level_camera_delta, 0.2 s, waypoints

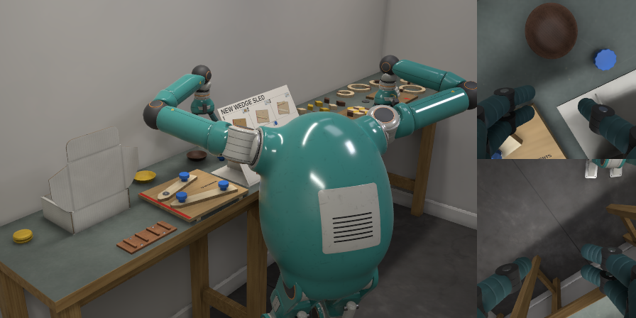R 544 697 1913, 0 100 0, -96 0 -28, 49, tips 0 -34 146, 12 32 147, -12 32 147. L -137 734 1925, 0 100 -2, 95 0 31, 42, tips 0 30 145, 12 -29 146, -12 -30 147. Base. Camera 865, 0 40 92, 100 0 0

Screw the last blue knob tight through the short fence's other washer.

R500500500500500500501t500500500i500500500m500500500 L536534534501460501499t500500500i500500500m500500500 B500500500
